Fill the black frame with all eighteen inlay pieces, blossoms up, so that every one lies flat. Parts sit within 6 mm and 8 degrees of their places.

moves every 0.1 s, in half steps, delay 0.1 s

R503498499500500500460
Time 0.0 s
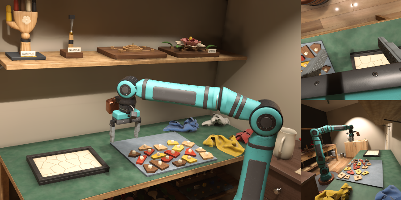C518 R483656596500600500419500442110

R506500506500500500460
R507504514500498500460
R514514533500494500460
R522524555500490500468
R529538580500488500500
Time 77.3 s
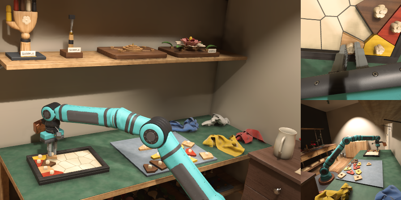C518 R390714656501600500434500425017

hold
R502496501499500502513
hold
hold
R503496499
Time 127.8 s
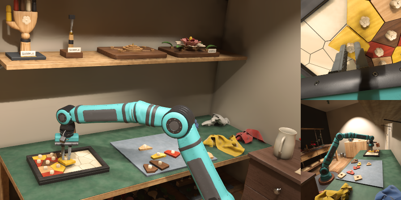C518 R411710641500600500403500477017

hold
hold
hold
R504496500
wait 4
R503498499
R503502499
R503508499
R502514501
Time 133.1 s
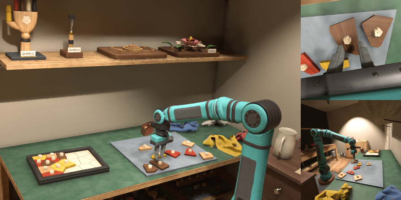C518 R528708662500600500425500434030

R509518501
R504512500
hold
hold
hold
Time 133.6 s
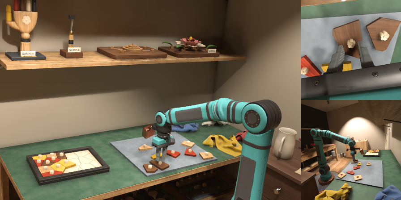C518 R530710662500600500426500433030

hold
hold
hold
R499500497
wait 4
R501508498
R501516498
R501522498
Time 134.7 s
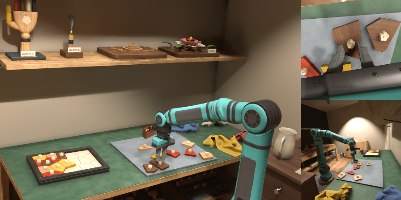C518 R530711662500600500426500433030

R502522501
R502516501
R500512500
R501506498
hold
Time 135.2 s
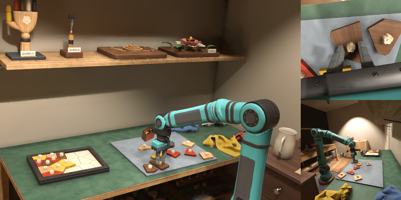C518 R530715662500600500426500433030

hold
R501498498500500500470
hold
hold
hold
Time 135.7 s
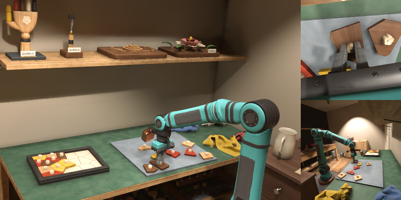C518 R530716662500600500426500433017

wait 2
R501486498
R499474497
R491456496500496500500
R477446492500490500500
R449442484500482500500
R425446473500472500500
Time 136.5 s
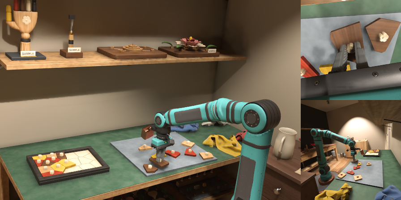C518 R528711662500600500427500432017

R395456464500460500500
R375468458499452502500
R361480454499448502500
R355488452499446502500
R353492451499446502500
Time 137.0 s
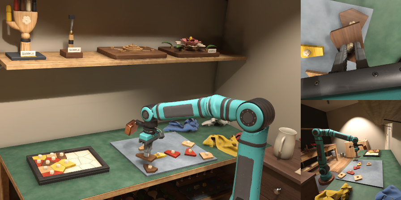C518 R509703656501600500447500415017

R352496450499444502500
R352498450499444502500
R352498450499444502500
R353498451499446502500
R353498451499446502500
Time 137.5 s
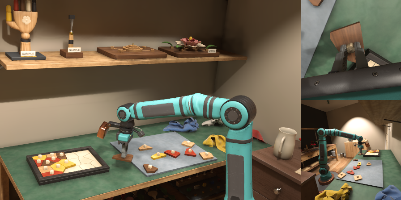C518 R480702647501600500481500402017

R353498451499446502500
R353500451499444502500
R353500451499444502500
R356502450499444502500
R365506454499450502500
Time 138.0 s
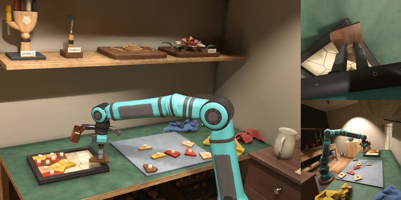C518 R451702637501600500519500402017

R379510458499454502500
R402516468499460502500
R424520475499468502500
R447522483500478500500
R467524488
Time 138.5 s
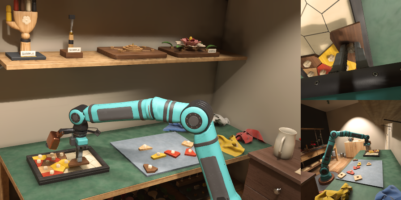C518 R428705630500600500548500412017

R483524494
R495520497
R499512497
R501506498
hold
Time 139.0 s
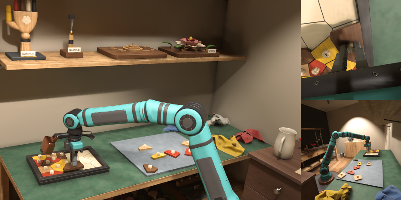C518 R423710628501600500552499415017

hold
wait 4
R504496500
hold
hold
hold
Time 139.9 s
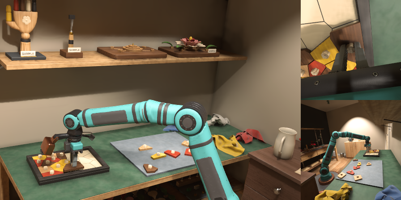C518 R423710628501600500552500415017

R502496501
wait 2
R503498499
R503502499
R503508499
R503514499
R503516499
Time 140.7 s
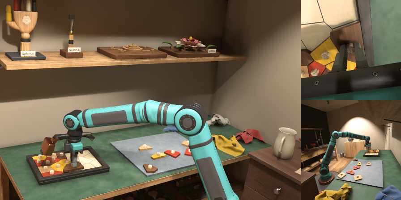C518 R423711628501600500552500415017

R503514499
R503510499
R502506501
hold
R503500499
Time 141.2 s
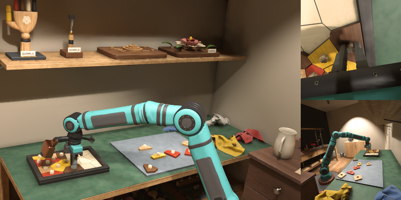C518 R423714628501600500552500415017

hold
hold
hold
R502498501500500500513
hold
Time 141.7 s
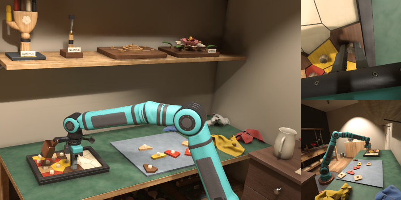C518 R423714628500600500552500415017

hold
hold
R501494498
R501484498
R503472499
R513462506
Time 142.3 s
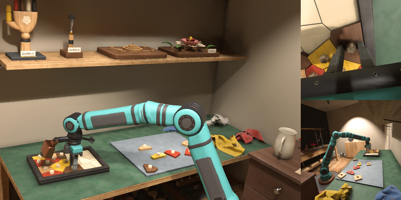C518 R423714629501600500552500415030

R525460516
R547462530
R570466547
R594472565
R612480577500502500500
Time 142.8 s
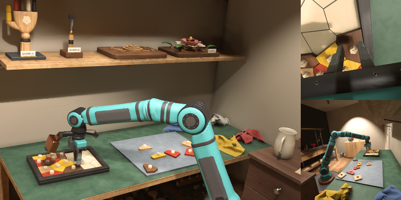C518 R429707632501600500552500415030

R623486586
R626490588
R628492589500502500500
R630494590
R630496590
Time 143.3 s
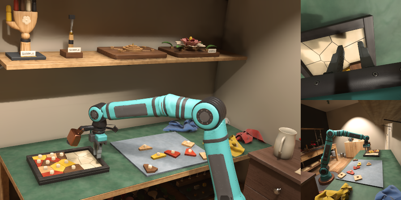C518 R451705648500600499551499414030

R630496590502502501500
R631498589
R631498589
R631498589501502498500
R630498590
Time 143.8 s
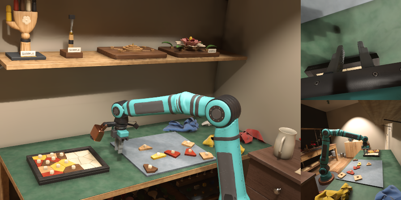C518 R476705666499600500550500414030

R630496590501502498500
R630498590
R630496590501502498500
R630496590
R628498589501502498500
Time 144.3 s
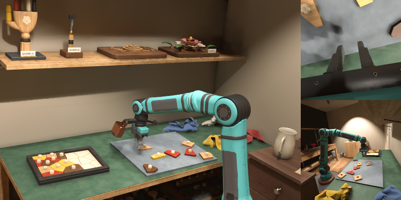C518 R501705684500600500549500413030

R628498589
R628498589500502500500
R629498592
R629498592501504498500
R629498592501506498500
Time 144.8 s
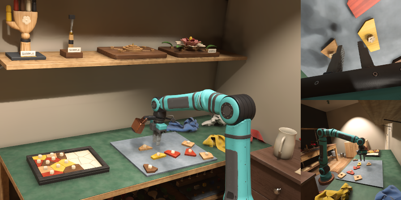C518 R526705701499600499548500412030

R628498589
R628498589
R628498589
R626500588
R620504584
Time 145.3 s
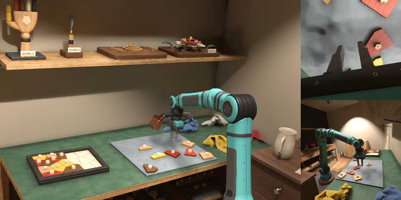C518 R551705719499600499546500411030

R606506575
R589508562
R570512547
R548514533
R530516519
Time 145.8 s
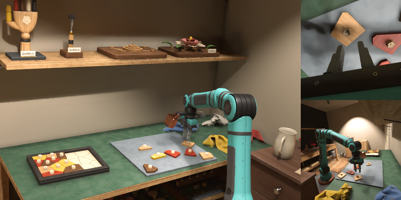C518 R572707733500600499546499411030

R515516510
R507518504
hold
hold
R499500497
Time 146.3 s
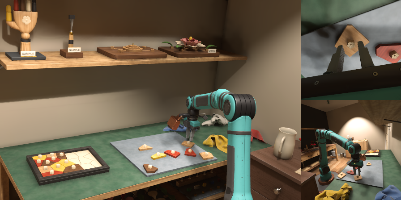C518 R576710736500600499546499411030

hold
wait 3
R498498496
R496498495
hold
hold
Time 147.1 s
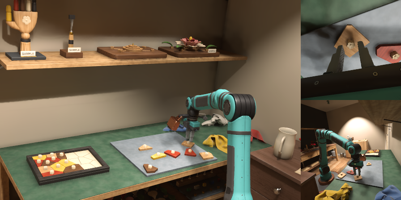C518 R575711736500600499546500411030

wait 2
R501506498
R501516498
R501522498
R499522497
R499516497
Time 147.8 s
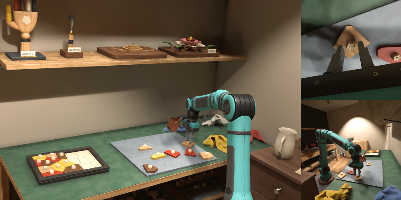C518 R575713736500600499546499411030

R499510497
hold
hold
R499498497500500500470
hold
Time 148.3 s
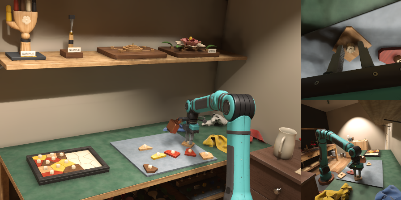C518 R575716736500600500546500411030

hold
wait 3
R499486497
R498472496
R490456494502502501500
R477444488
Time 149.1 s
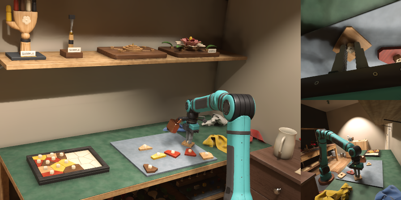C518 R575714736500600499546499411017

R452442479500506500500
R428446468500506500500
R402458456500510500500
R383468446500512500500
R371478438500512500500
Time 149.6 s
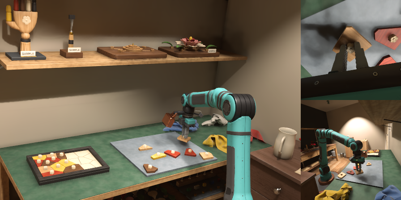C518 R566705732500600500543500410017

R365484437500512500500
R365492437500512500500
R364494439499514502500
R364496439499514502500
R364498439501514503500
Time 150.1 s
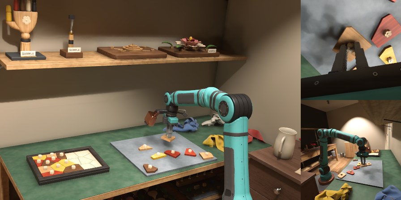C518 R540702721501600500535500406017

R363498436502512501500
R363498436502512501500
R365498437499512502500
R364498439499514502500
R366498438499514502500
